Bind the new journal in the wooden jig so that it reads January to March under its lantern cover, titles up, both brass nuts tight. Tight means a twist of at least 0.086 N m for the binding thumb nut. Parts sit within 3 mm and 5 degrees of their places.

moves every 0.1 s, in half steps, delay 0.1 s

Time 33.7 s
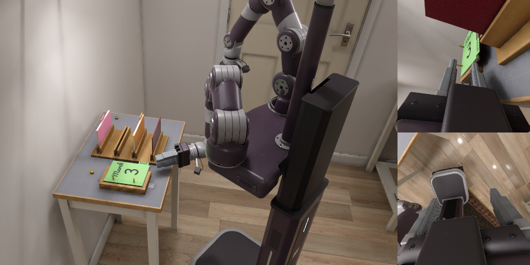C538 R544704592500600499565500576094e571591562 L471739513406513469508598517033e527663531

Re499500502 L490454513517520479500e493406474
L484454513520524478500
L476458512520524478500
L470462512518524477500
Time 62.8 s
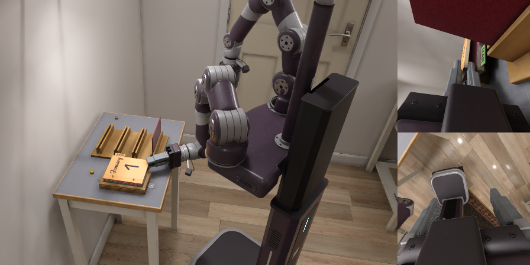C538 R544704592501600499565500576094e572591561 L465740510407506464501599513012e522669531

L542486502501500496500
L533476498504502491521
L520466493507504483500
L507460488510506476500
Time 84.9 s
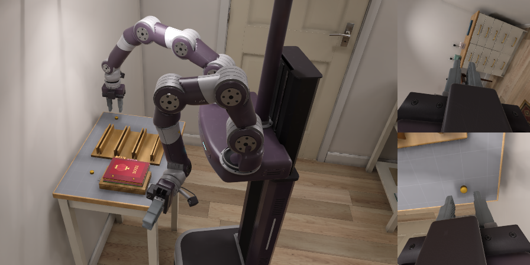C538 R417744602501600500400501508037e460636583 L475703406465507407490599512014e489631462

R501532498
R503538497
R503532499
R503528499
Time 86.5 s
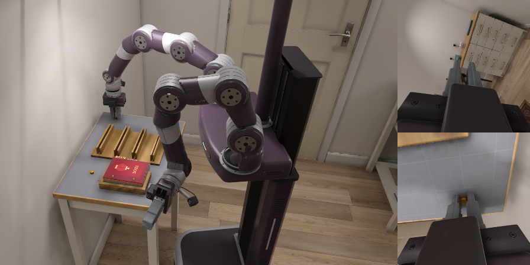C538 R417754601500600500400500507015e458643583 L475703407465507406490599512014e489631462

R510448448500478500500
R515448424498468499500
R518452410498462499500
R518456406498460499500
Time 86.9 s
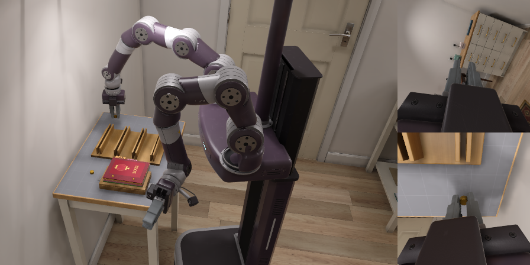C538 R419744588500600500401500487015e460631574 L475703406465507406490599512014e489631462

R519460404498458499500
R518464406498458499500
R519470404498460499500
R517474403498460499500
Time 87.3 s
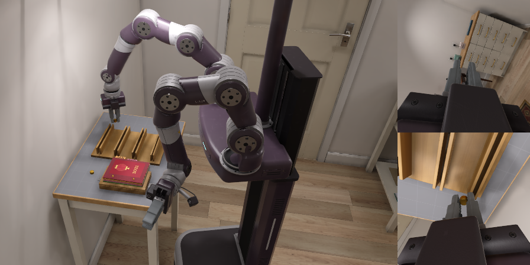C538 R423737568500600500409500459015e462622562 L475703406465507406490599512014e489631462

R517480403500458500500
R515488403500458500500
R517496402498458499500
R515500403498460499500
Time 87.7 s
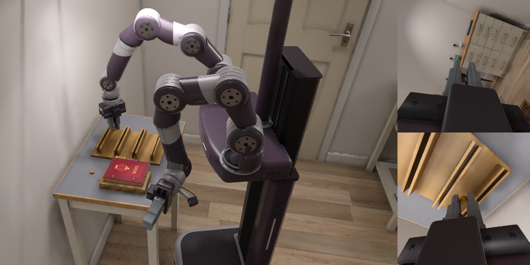C538 R425734548500600501425500434015e464618549 L475703406465508406490599512014e489631462

R515504403498460499500
R516506401498458499500
R516508399498458499500
R516508401498460499500
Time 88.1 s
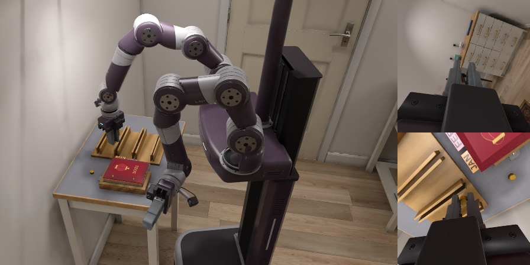C538 R428736528501600501448501415015e465619536 L475703406465508406490599512014e489631462

R514506404497462501500
R514504411497464501500
R513502419497466501500
R512502425498470499500
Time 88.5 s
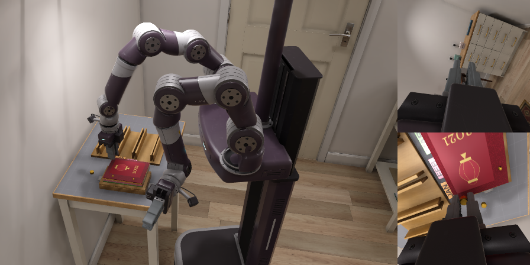C538 R431737510500600500472500404015e468622525 L475703406465508407490599512014e489631462

R511502435498474499500
R511502446500478500500
R508502454499482502500
R507502462499486502500
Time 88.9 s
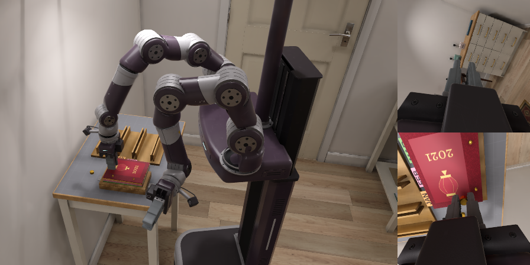C538 R433738497500600501488501401015e469624518 L475703406465508407490599512014e489631462

R505502472
R504500484500496500500
R503500493
hold
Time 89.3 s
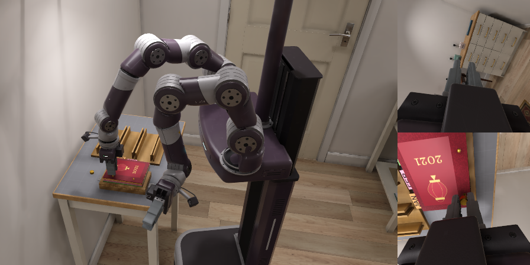C538 R433738493500600501492501400015e470625515 L475703406465508407490599512014e489631462

hold
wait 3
R502500505
hold
hold
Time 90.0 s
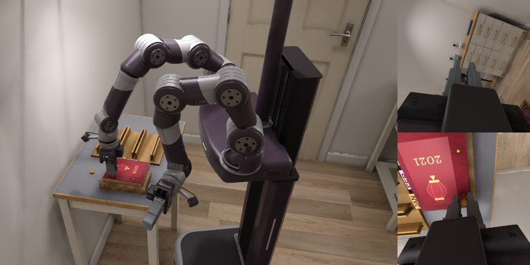C538 R433738494500600501492501400015e470625516 L475703406465508407490599512014e489631462

hold
R500500500
R500504500
R498508499
R499508497
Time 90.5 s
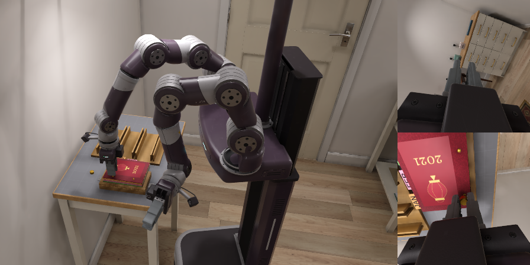C538 R433739493500600501492501400015e470627515 L476703406465508407490599512014e489631462

R501508498500506500500
R502508501500516500500
R501508503498528499500
R501508503497534501500
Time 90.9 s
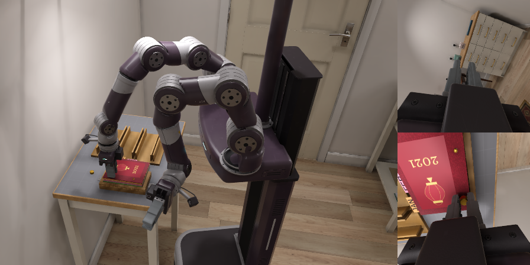C538 R433741493501600501484501401015e469628515 L475703406465508407490599512014e489631462

R502506501499528502500
R502502501502514501500
R502498501500504500500
hold
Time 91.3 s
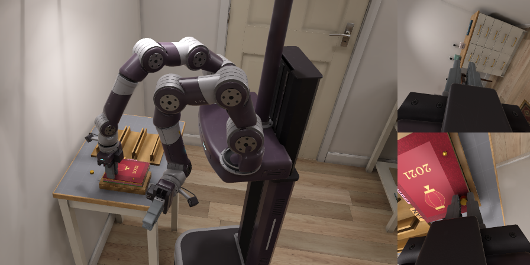C538 R433743493500600500468500405015e469629515 L476703406465508407490599512014e489631462

hold
R502498501500544500500
R502500501500588500500
R502500501500608500500
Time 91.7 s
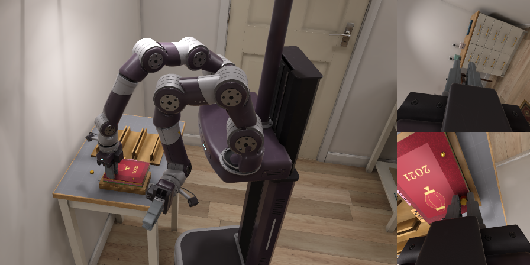C538 R433743493500600500449500414015e469629515 L475703406465508407490599512014e489631462

R502498501500610500500
R502500501500610500500
R502500501500610500500
R502498501500610500500
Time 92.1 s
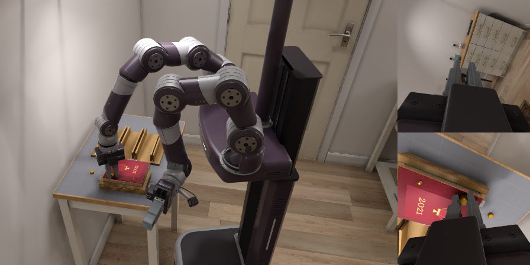C538 R433743493500600501403500476015e469629515 L475703406465508407490599512014e489631462

R502498501500610500500
R502500501500610500500
R500500500500610500500
R500500500498610499500
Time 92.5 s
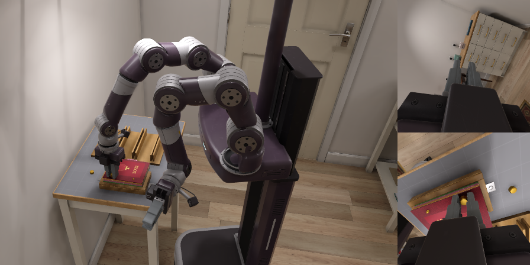C538 R433743493500600501415500552015e469629515 L476703406465508407490599512014e489631462

R500498500500610500500
R500500500500610500500
R502500501500610500500
R502498501499610502500
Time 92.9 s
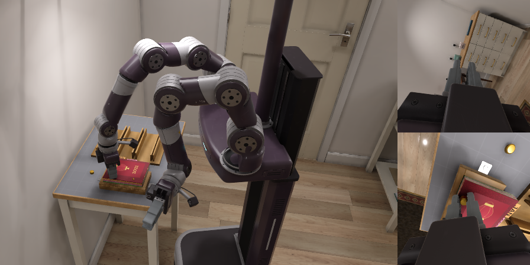C538 R433743493501600501478500597015e469629515 L476703406465508407490599512014e489631462

R502498501499610502500
R502500501500610500500
R502500501500610500500
R502498501499610502500
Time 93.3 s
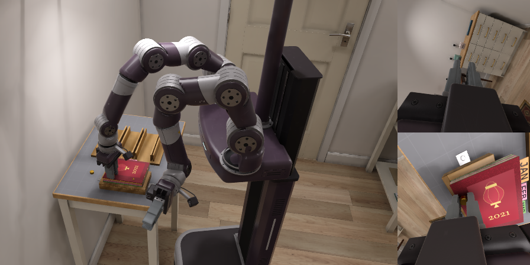C538 R433743493501600501554499584015e469629515 L475703406465508407490599512014e489631462

R502498501500610500500
R502500501500610500500
R502500501499610502500
R502500501500610500500
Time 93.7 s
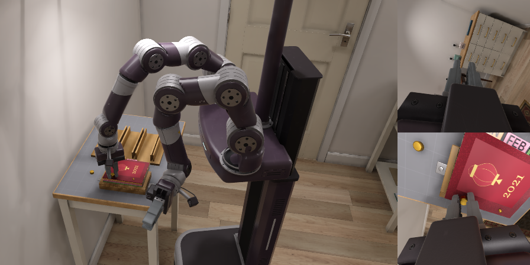C538 R433743493501600500598499520015e469629515 L475703406465508407490599512014e489631462

R502498501500610500500
R502498501500610500500
R502500501500604500510
R502500501500568500509
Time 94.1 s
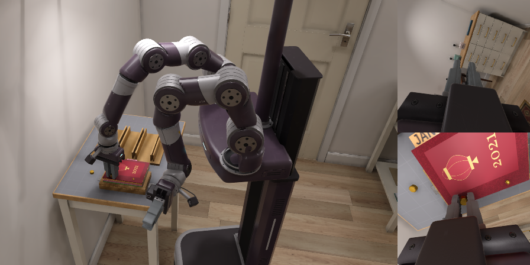C538 R433743493501600500583500445015e469629515 L475703406465508407490599512014e489631462

hold
hold
R501498503500492500500
R501498503500454500500
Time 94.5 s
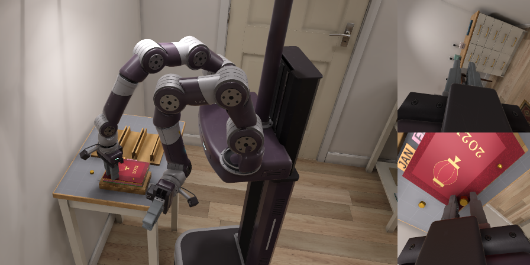C538 R433743493501600500570500429024e469630515 L475703406465508407490599512014e489631462

R502498501499412502500
R502496501499388502500
R502496501500384500500
R502498501500384500500
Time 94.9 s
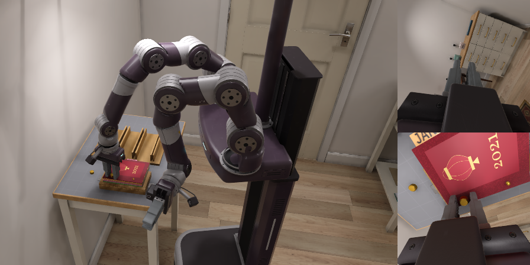C538 R433743493500600500599500484024e469629515 L475703406465508407490599512014e489631462

R502498501500384500500
R501498503500384500500
R501498503500386500500
R502498501500386500500
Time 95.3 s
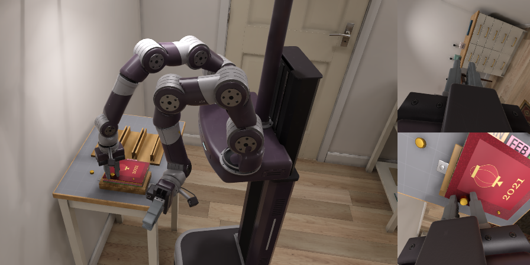C538 R433743493500600500578500562024e469629515 L475703406465508407490599512014e489631462

R502498501500386500500
R502498501500384500500
R502498501500386500500
R502498501500384500500
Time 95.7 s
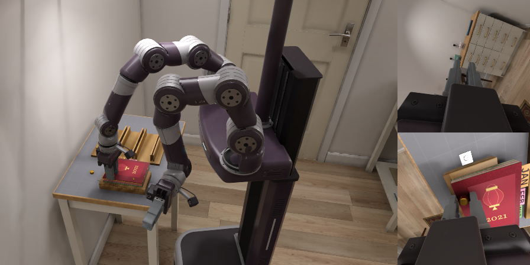C538 R433743493500600500507500600024e469629515 L475703406465508407490599512014e489631462

R501498503500384500500
R501498503500386500500
R502498501500386500500
R502498501500384500500
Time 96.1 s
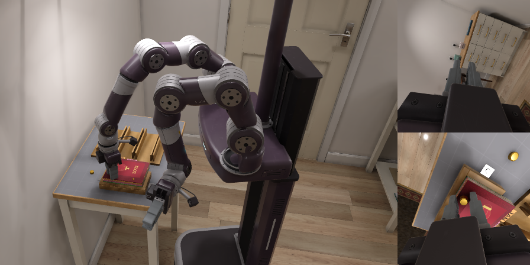C538 R433743493501600500431500573024e469629515 L475703406465508407490599512014e489631462

R502498501500384500500
R502498501500386500500
R502500501499384502500
R501500503499386502500
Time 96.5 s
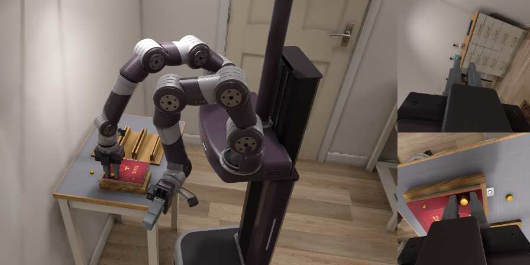C538 R433743493501600500400501497024e469630515 L475703406465508407490599512014e489631462

R501498503500386500500
R502496501500386500500
R502498501499384502500
R502498501499384502500
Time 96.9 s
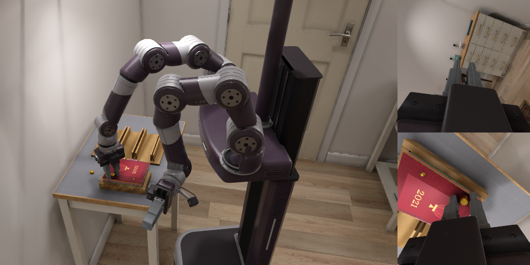C538 R433743493501600500435501424024e469630515 L475703406465508407490599512014e489631462

R502498501500384500500
R502498501500386500500
R501498503500394500476
R501498503499432502500
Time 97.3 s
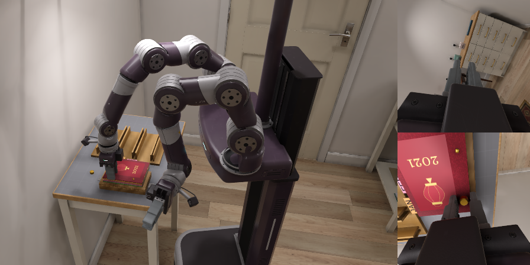C538 R433743493501600500511500401024e469630515 L475703406465508407490599512014e489631462

hold
R502498501500496500500
hold
hold
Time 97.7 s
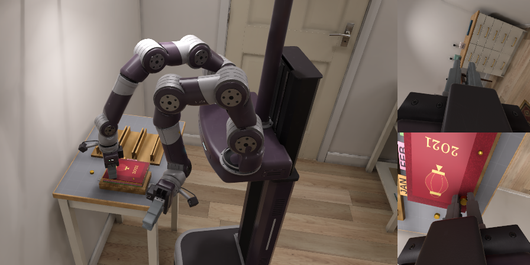C538 R433743493500600500532500405015e469630515 L475703406465508407490599512014e489631462

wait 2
R502498501500546500500
R502498501500592500500
R502498501500614500500
R502498501500616500500
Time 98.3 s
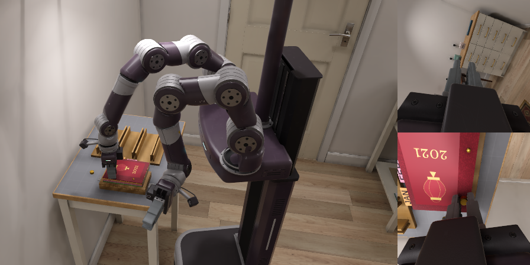C538 R433743493500600500490500400015e469630515 L475703406465508407490599512014e489631462

R502498501500616500500
R502498501500614500500
R502498501500616500500
R502498501500616500500
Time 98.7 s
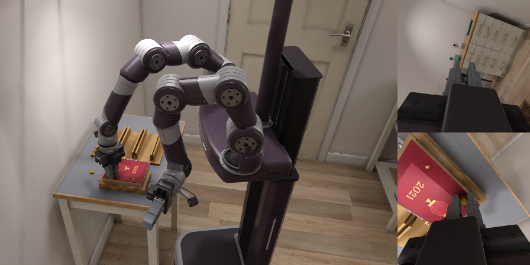C538 R433743493500600500420501440015e470630515 L475703406465508407490599512014e489631462

R502498501500614500500
R502498501500614500500
R502498501500616500500
R502498501500616500500
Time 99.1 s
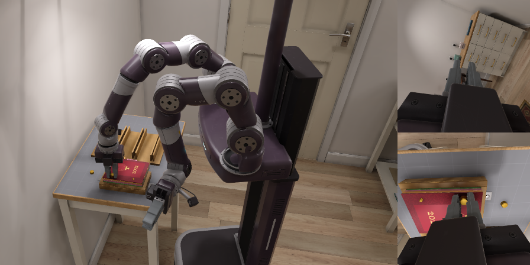C538 R433743493500600500402500519015e470630515 L475703406465508407490599512014e489631462

R502498501500614500500
R502498501500614500500
R502498501500616500500
R502498501500616500500
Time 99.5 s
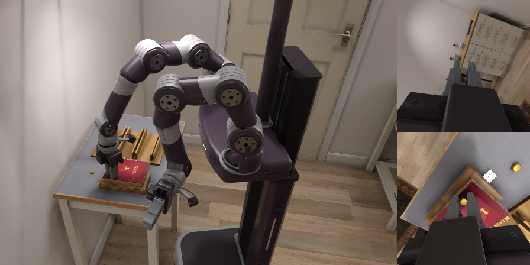C538 R433743493500600500448500586015e470630515 L475703406465508407490599512014e489631462

R502498501500614500500
R502498501500614500500
R502498501500616500500
R502498501500616500500
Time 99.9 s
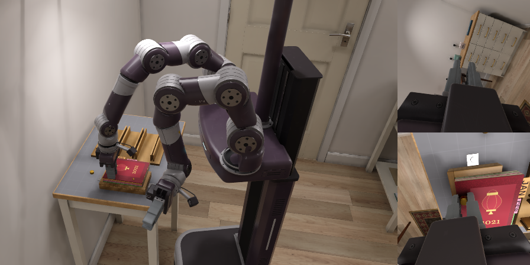C538 R433743493500600500528499596015e470630515 L475703406465508407490599512014e489631462

R502498501500614500500
R502498501500616500500
R502498501500614500500
R502498501500616500500
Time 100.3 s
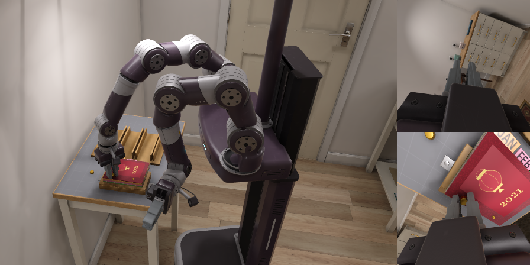C538 R433743493500600500590499543015e470630515 L475703406465508407490599512014e489631462

R502498501500614500500
R502498501500616500500
R502498501500616500500
R502498501500608500510
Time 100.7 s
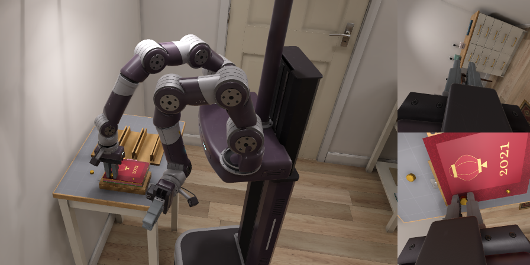C538 R433743493500600500593500463015e470630515 L475703406465508407490599512014e489631462

R502498501500568500509
R502498501500526500500
R502498501500504500500
R501498503500492500500
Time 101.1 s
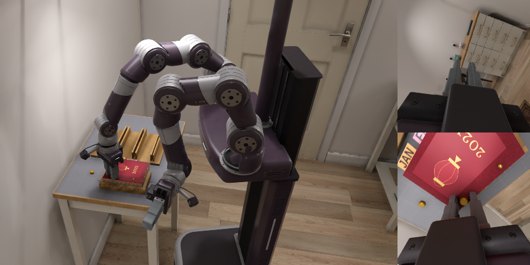C538 R433743493501600500570500429024e470630515 L475703406465508407490599512014e489631462

R501500503500454500500
R502500501500412500500
R502498501500390500500
R502498501500384500500
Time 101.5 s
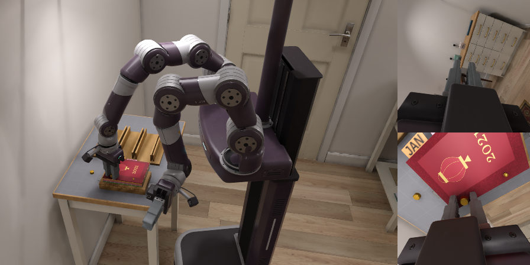C538 R433743493501600501593500463024e470630515 L475703406465508407490599512014e489631462

R502498501500384500500
R502498501500384500500
R501498503498386499500
R501498503498386499500
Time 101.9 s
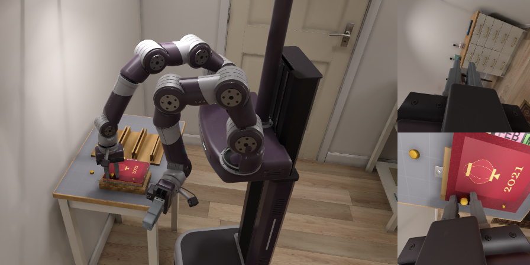C538 R433743493500600501589499545024e470630515 L475703406465508407490599512014e489631462

R502498501500386500500
R502498501500384500500
R502498501500384500500
R501498503500384500500
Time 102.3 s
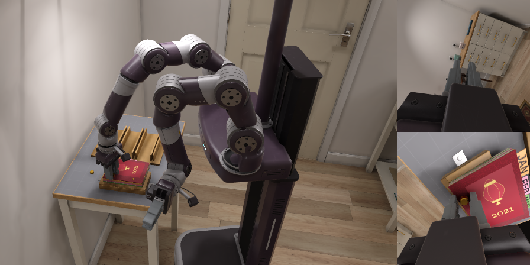C538 R433743493501600500527500596024e470630515 L476703406465508407490599512014e489631462

R502498501500386500500
R502498501500386500500
R502498501500384500500
R502498501500384500500
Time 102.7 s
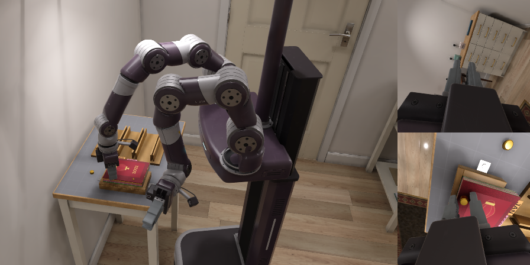C538 R433743493501600500448500585024e470630515 L475703406465508407490599512014e489631462

R502498501500384500500
R502498501500384500500
R501498503499384502500
R501498503499386502500
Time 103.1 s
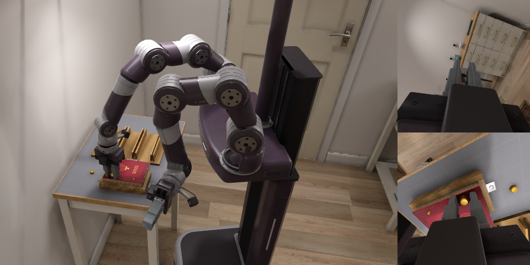C538 R433743493501600501402501518024e470630515 L475703406465508407490599512014e489631462

R501498503500386500500
R502498501500386500500
R502498501500384500500
R502498501500384500500
